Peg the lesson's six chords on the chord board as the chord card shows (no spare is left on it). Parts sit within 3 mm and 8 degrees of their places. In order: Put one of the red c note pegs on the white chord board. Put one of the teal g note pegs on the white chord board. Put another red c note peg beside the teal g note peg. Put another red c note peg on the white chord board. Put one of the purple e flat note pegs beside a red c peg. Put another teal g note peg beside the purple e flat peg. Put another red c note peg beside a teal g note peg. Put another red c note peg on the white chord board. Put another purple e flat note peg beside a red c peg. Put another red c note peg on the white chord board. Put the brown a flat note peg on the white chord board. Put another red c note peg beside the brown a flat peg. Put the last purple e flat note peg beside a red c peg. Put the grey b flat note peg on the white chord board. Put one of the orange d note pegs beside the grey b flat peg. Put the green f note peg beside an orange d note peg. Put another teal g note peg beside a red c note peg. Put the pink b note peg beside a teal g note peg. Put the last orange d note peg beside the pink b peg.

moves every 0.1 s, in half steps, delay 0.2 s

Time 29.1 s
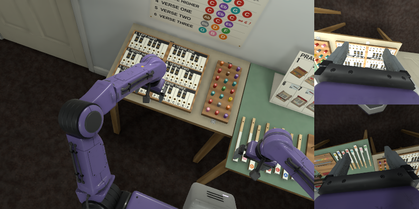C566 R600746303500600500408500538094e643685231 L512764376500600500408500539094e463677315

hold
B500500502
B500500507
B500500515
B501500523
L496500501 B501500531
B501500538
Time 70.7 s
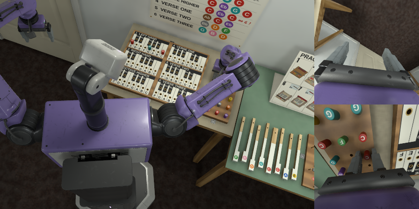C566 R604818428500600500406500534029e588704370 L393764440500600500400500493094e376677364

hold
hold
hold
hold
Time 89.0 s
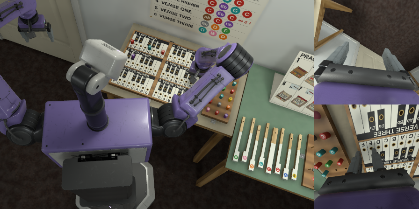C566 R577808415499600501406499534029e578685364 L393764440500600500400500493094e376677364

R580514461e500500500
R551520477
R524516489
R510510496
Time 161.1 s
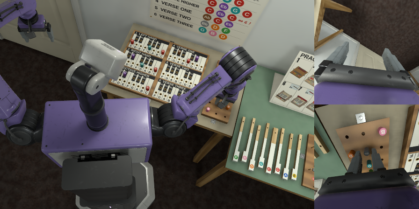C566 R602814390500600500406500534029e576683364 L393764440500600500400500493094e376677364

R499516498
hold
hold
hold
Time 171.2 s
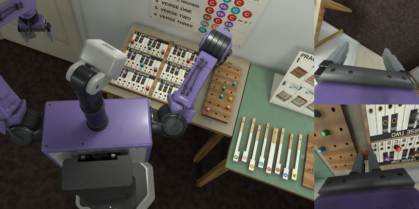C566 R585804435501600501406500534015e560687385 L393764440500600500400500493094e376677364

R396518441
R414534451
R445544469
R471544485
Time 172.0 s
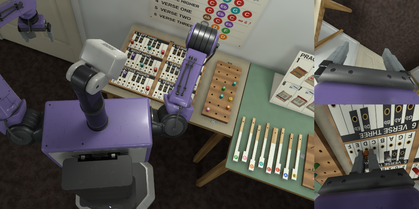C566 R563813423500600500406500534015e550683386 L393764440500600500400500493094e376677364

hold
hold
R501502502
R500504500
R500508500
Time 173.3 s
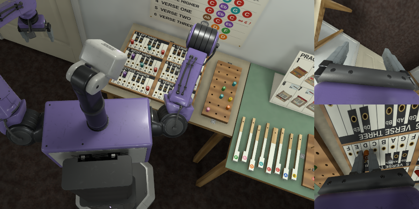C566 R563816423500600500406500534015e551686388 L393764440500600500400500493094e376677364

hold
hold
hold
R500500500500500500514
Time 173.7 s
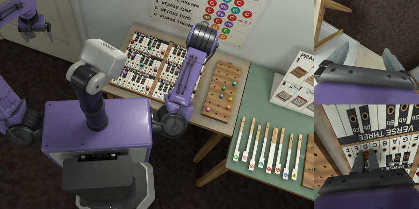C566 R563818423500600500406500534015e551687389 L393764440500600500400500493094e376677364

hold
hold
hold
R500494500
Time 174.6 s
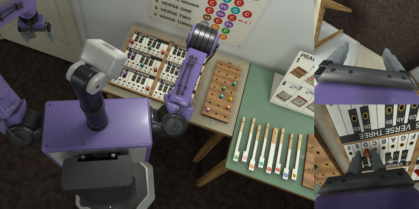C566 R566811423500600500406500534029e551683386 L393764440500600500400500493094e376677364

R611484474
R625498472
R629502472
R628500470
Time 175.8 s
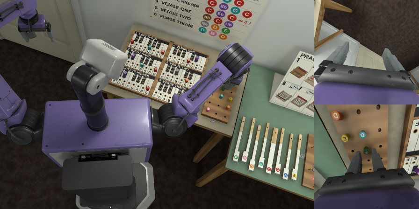C566 R611811412500600500406500534029e577690373 L393764440500600500400500493094e376677364

hold
hold
R499510503
R499520503
R498530501
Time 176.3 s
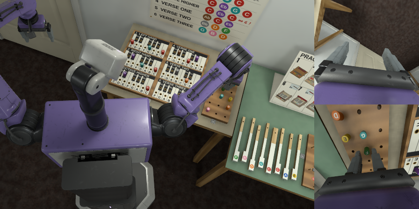C566 R611811412500600500406500534029e577690373 L393764440500600500400500493094e376677364

R500530500
R500526500
R500516500
R500508500
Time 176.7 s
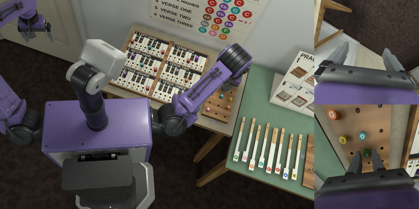C566 R611816413500600500406500534029e578694375 L393764440500600500400500493094e376677364

hold
hold
R500500500500500500479
hold
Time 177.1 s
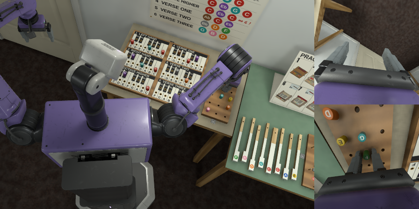C566 R611817413500600500406500534029e578695375 L393764440500600500400500493094e376677364

hold
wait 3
R500484500
R497466499
R485440502
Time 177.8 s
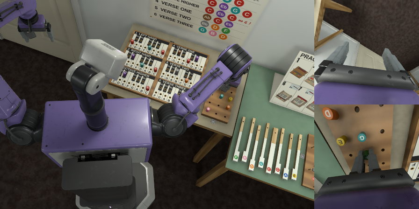C566 R611817413500600500406500534015e578694375 L393764440500600500400500493094e376677364

R465426505
R429436512
R395460517
R371484521
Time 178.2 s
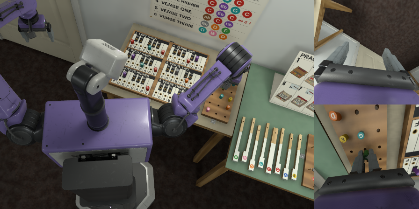C566 R606806414500600500406500534015e573686373 L393764440500600500400500493094e376677364

R368498523
R378516521
R396532516
R431542511
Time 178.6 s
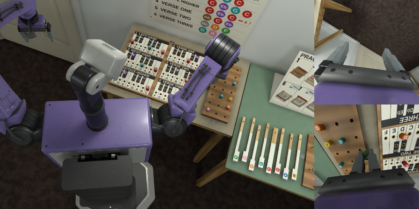C566 R586804417501600500406501534015e560680377 L393764440500600500400500493094e376677364

R465544505
R489532502
hold
hold
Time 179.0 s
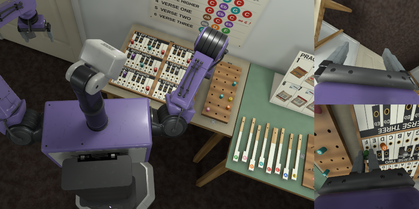C566 R575812419500600499406500534015e557683383 L393764440500600500400500493094e376677364

hold
hold
hold
R500504500
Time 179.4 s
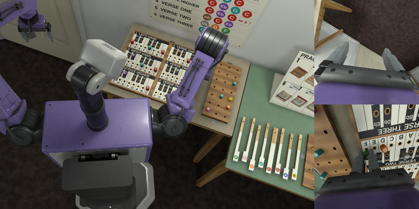C566 R575812419500600500406500534015e557684383 L393764440500600500400500493094e376677364

R500508500
R499510498
R499512498
R499512498
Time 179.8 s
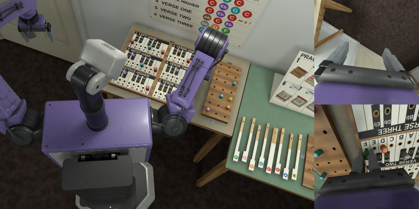C566 R575813419500600500406500534015e557684384 L393764440500600500400500493094e376677364

R500512500
R500512500
R500512500
R500512500
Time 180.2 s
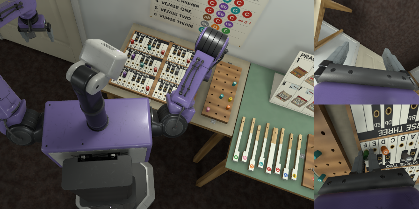C566 R575816419500600500406500534015e558686385 L393764440500600500400500493094e376677364

R500510500
R500508500
hold
hold
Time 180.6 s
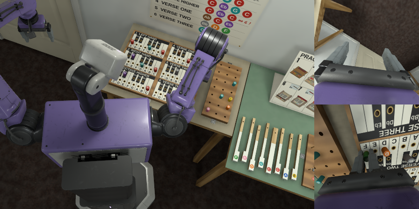C566 R575818419500600500406500534015e558687386 L393764440500600500400500493094e376677364

hold
R500500500500500500514
hold
hold
hold
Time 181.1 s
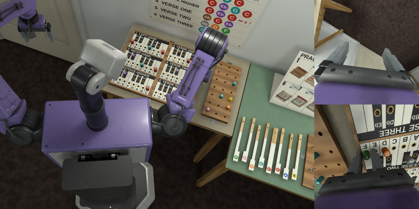C566 R575818419500600500406500534029e558687386 L393764440500600500400500493094e376677364

R500498500
R500486500
R503472498
R513454491
R533446481
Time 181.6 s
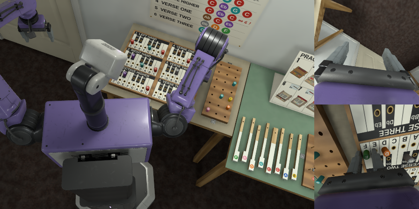C566 R575816419500600500406500534029e558686385 L393764440500600500400500493094e376677364

R561456466496500500500
R589474453490500504500
R604492443484500505500
R609498440481500507500
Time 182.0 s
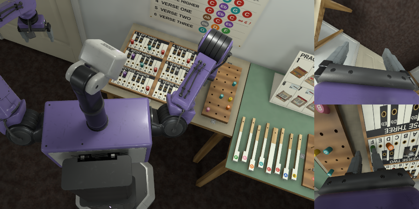C566 R584808414500600498406500534029e561681378 L393764440500600500400500493094e376677364

R601502443480500506500
R590506447480500506500
R563514462483500506500
R539518475486500504500
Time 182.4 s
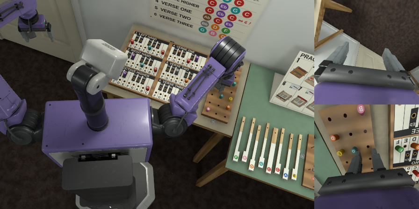C566 R601808404495599487406500534029e571686374 L393764440500600500400500493094e376677364

R517516489490500504500
hold
hold
hold
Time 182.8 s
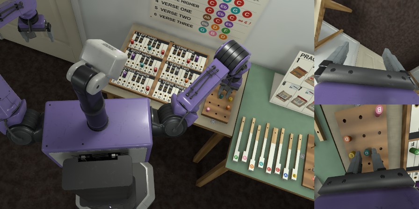C566 R606811401492598480406499534029e575690376 L393764440500600500400500493094e376677364

hold
R499510498
R499522498
R499530498
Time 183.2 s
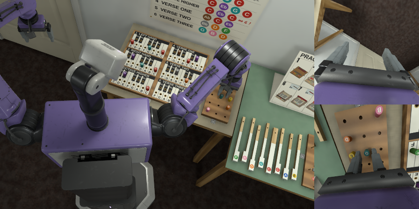C566 R606811401492598480406500534029e575690376 L393764440500600500400500493094e376677364

R500530500
R500524500
R500516500
R500508500
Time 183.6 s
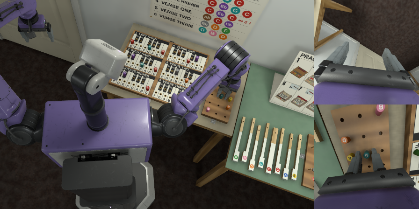C566 R606816401492598480406500534029e576694377 L393764440500600500400500493094e376677364

hold
hold
R500500500499500498479
hold
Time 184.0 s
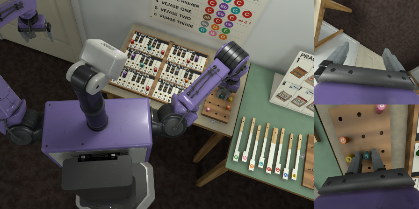C566 R606817401492598480406500534029e576694378 L393764440500600500400500493094e376677364

hold
hold
hold
hold
R500486500
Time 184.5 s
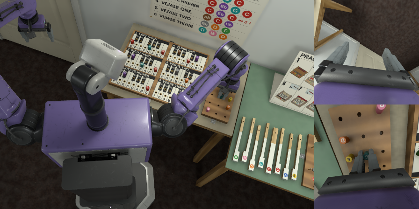C566 R606817401493598480406500534015e576695378 L393764440500600500400500493094e376677364

R497468499
R489442502e485460476
R474428507e472448475
R442436521
R410458529
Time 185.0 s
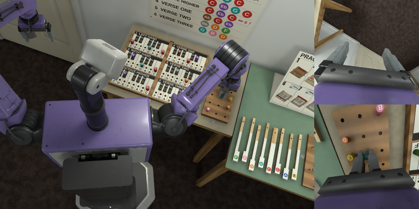C566 R605811401493598480406500534015e573689375 L393764440500600500400500493094e376677364

R383482532
R373494531
R369500525
R367500518501500502500
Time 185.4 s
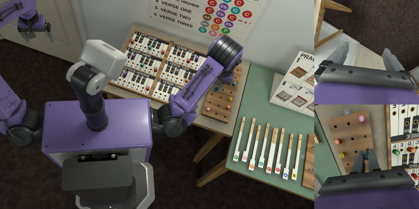C566 R587804406494598480406501534015e563682377 L393764440500600500400500493094e376677364

R366500510
R367500504
R367500497
R367500492
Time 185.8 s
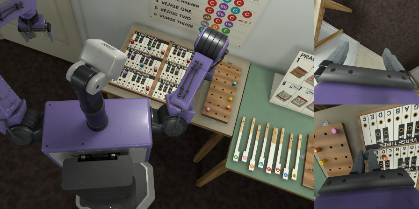C566 R564804409494598480406501534015e551678380 L393764440500600500400500493094e376677364

R369500484
R373504479
R388518477
R408532478
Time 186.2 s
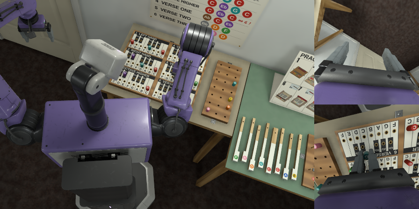C566 R545804407494598480406501534015e539675381 L393764440500600500400500493094e376677364

R441542486
R470542493
R492530498
hold
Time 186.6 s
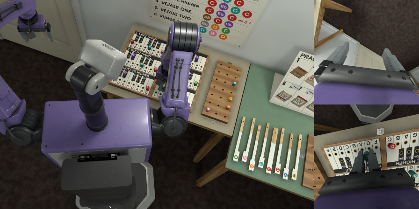C566 R530810404494598480406501534015e533678385 L393764440500600500400500493094e376677364

hold
hold
hold
R500504500
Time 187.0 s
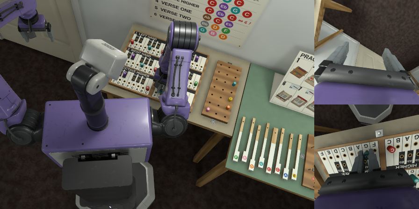C566 R529812403493598480406500534015e533679386 L393764440500600500400500493094e376677364

R500506500
R500510500
R500510500
R500512500
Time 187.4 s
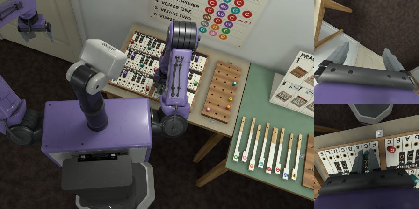C566 R529813403493598480406500534015e533680387 L393764440500600500400500493094e376677364

R500512500
R500512500
R500512500
R500510500
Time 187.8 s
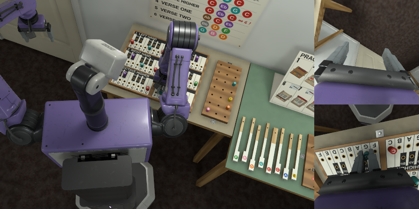C566 R529815403493598480406500534015e534682389 L393764440500600500400500493094e376677364

R500510500
R500508500
hold
hold
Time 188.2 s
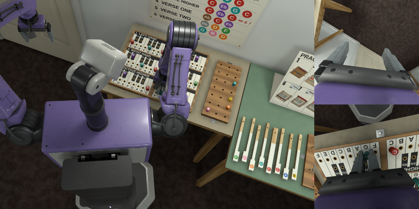C566 R529817403493598480406500534015e534683390 L393764440500600500400500493094e376677364

hold
R500500500500502500514
hold
hold
hold
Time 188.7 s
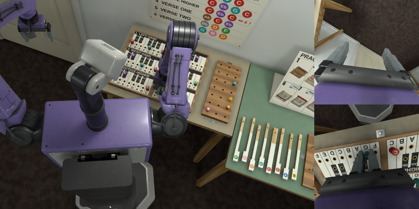C566 R529817403493598480406500535029e534683390 L393764440500600500400500493094e376677364

R500492500
R500480500
R509464504
R523450507
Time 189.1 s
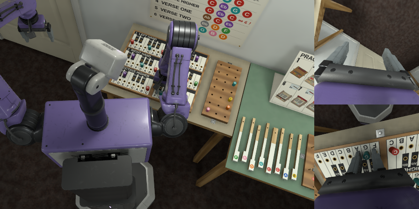C566 R529815404493598480406500535029e534682389 L393764440500600500400500493094e376677364

R550452515
R582466521
R608484521
R623496514
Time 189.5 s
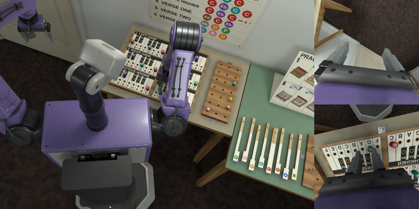C566 R539808406493598481406500535029e537677384 L393764440500600500400500493094e376677364

R626500500
R625500484
R621500466
R616500447
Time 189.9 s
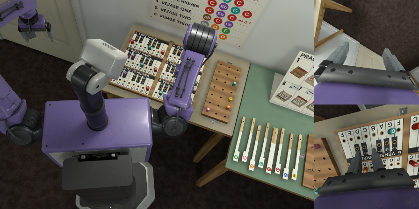C566 R560808406492598480406500535029e549679382 L393764440500600500400500493094e376677364

R606500432
R596500420
R582502412
R567504412
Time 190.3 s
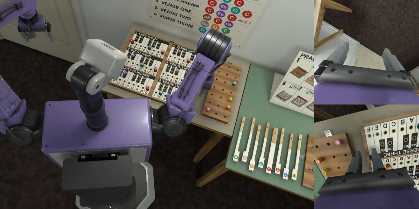C566 R578808395492598480406499535029e560679376 L393764440500600500400500493094e376677364

R551510427
R532518449
R516518473
R505512490
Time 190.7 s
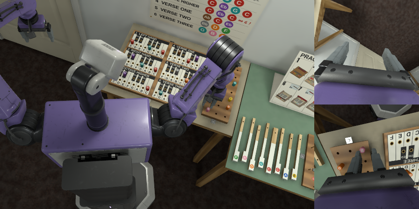C566 R586809383492598481406500535029e566679370 L393764440500600500400500493094e376677364

hold
hold
R500500500
hold
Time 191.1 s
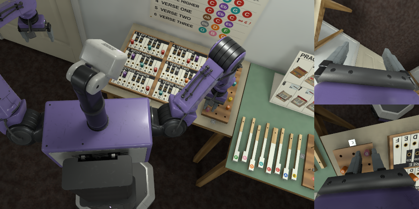C566 R587811382493598480406500535029e567680371 L393764440500600500400500493094e376677364

R500506500
R500516500
R502524499
R503530501
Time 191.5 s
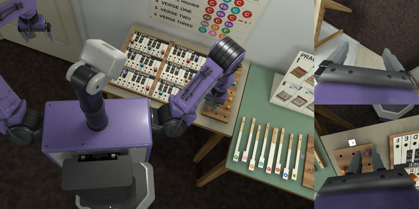C566 R587812382493598480406500535029e567680371 L393764440500600500400500493094e376677364

R503528501
R500522500
hold
hold
